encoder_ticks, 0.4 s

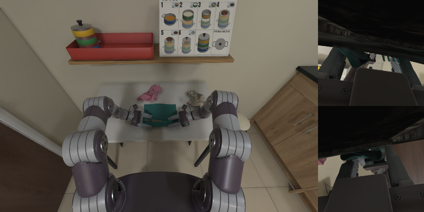R joints 12 49 24 83 -112 -70 -154, 473 -76 21, -1 89 -45, -100 0 2, 48. L joints 10 40 44 67 -112 -71 -150, 479 62 19, 0 -89 -45, 100 0 -1, 73. Torso joints 565. Base. Head 0 48. Camera 22 0 690, 67 0 -74, 0 -100 0
2181,2603,2321,2997,770,1249,292,48,2160,2506,2546,2813,776,1235,344,73,565,0,0,2048,2047,2594

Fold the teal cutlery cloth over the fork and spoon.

2181,2601,2322,2999,770,1249,292,36,2161,2498,2553,2822,777,1237,338,61,565,0,0,2048,2047,2594
